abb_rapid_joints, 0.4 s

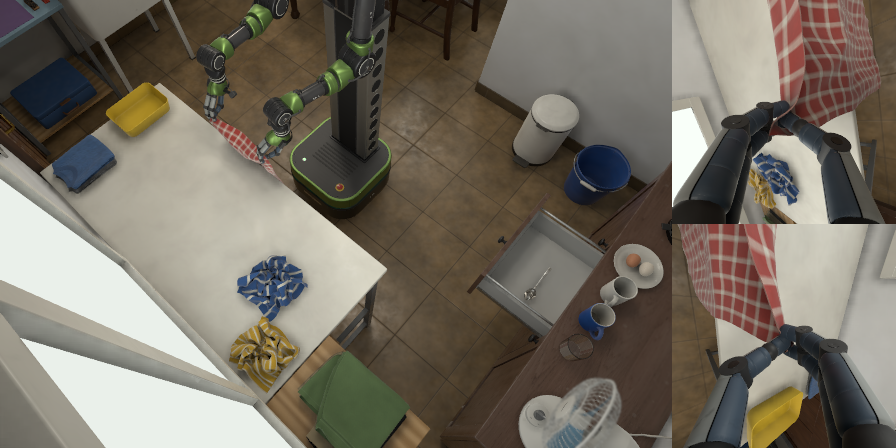R joints -9 -1 99 0 -98 -6, 542 -143 427, 62 16 -76, 74 19 64, 0, tips 0 -2 144, 12 4 147, -12 4 147. L joints -7 0 96 0 -96 -18, 540 134 416, 58 -28 -77, -69 33 -64, 0, tips 0 4 144, 12 -3 147, -12 -3 147. Torso joints 843. Base. Camera 1007 991 1827, -29 -31 -91, -68 73 -3
T_ROB_R: MoveAbsJ [-8.6,-0.6,98.6,-0.2,-97.8,-5.9], vmax, fine, tool0;
T_ROB_R: g_MoveTo 0.0;
T_ROB_R: Set_thumb [0.0,-1.5,144.3];
T_ROB_R: Set_index [11.5,3.7,147.3];
T_ROB_R: Set_middle [-11.5,4.3,147.1];
T_ROB_L: MoveAbsJ [-7.3,-0.2,96.4,0.0,-96.2,-18.1], vmax, fine, tool0;
T_ROB_L: g_MoveTo 0.0;
T_ROB_L: Set_thumb [0.0,3.5,144.4];
T_ROB_L: Set_index [11.5,-2.6,147.0];
T_ROB_L: Set_middle [-11.5,-2.9,147.3];
Set_torso [842.7];
Set_base [0.0,0.0,0.0];

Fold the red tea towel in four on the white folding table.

T_ROB_R: MoveAbsJ [-8.6,-0.6,98.6,-0.2,-97.9,-5.9], vmax, fine, tool0;
T_ROB_R: Set_thumb [0.0,22.5,128.9];
T_ROB_R: Set_index [11.5,-18.3,134.8];
T_ROB_R: Set_middle [-11.5,-17.5,135.2];
T_ROB_L: MoveAbsJ [-7.3,-0.2,96.4,0.0,-96.2,-18.2], vmax, fine, tool0;
T_ROB_L: Set_thumb [0.0,-21.3,128.8];
T_ROB_L: Set_index [11.5,18.5,134.7];
T_ROB_L: Set_middle [-11.5,19.5,134.9];
Set_base [95.4,-0.8,-0.3];
